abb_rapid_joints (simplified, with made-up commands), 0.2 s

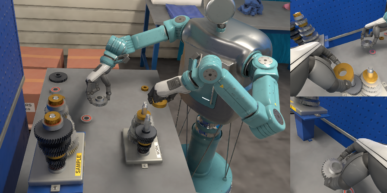R joints 79 25 -51 91 44 -80 68, 653 -88 170, 7 41 -91, 99 -17 0, 35, tips 18 12 124, 15 80 125, 6 45 63. L joints 88 42 -43 97 83 -85 37, 563 157 282, -15 -40 -91, -94 34 0, 29, tips 16 -16 124, 16 -75 125, 6 -45 63. Torso joints 218. Base. Camera 1165 768 879, -54 -62 -57, -79 61 10
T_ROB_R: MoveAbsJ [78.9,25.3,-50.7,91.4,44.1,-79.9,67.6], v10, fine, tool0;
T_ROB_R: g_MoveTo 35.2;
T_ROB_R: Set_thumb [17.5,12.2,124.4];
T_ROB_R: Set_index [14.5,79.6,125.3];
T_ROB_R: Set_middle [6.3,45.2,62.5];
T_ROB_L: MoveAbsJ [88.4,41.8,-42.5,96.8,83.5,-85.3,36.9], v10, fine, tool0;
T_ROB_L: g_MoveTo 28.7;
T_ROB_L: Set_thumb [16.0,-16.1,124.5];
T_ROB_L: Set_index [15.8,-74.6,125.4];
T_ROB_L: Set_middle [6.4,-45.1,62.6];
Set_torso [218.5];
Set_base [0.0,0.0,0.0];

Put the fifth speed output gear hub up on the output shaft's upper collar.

T_ROB_R: MoveAbsJ [81.6,22.2,-51.0,95.8,44.9,-85.5,70.9], v300, fine, tool0;
T_ROB_R: g_MoveTo 20.1;
T_ROB_R: Set_thumb [18.6,45.2,117.4];
T_ROB_R: Set_index [18.7,46.8,117.4];
T_ROB_R: Set_middle [6.3,44.5,62.7];
T_ROB_L: MoveAbsJ [88.5,41.9,-42.5,96.9,83.5,-85.4,37.0], v10, fine, tool0;
T_ROB_L: g_MoveTo 13.8;
T_ROB_L: Set_thumb [18.5,-41.1,119.4];
T_ROB_L: Set_index [18.3,-50.5,119.2];
T_ROB_L: Set_middle [6.4,-44.8,63.2];
Set_base [-0.1,-0.2,0.0];
